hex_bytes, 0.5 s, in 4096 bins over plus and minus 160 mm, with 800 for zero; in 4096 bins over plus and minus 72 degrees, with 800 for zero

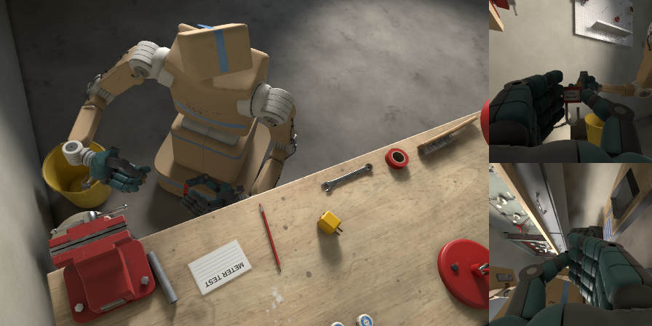R -239 1133 573, 93 -10 -37, 9 99 -4, 0, tips 0 -13 179, 43 7 183, 14 7 183, -14 7 183, -43 7 183. L -45 1151 532, -93 -38 -2, -3 0 100, 32, tips 0 34 180, 43 -25 183, 14 -25 183, -14 -25 183, -43 -25 183. Camera 1707, 11 86 50, 99 -13 0

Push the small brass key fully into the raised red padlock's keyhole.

80654184D8087FE7F2FFF800800800800800800800800800800800800800800800A8680290C7FA80180EE39800800800800800800800800800800800800800800800
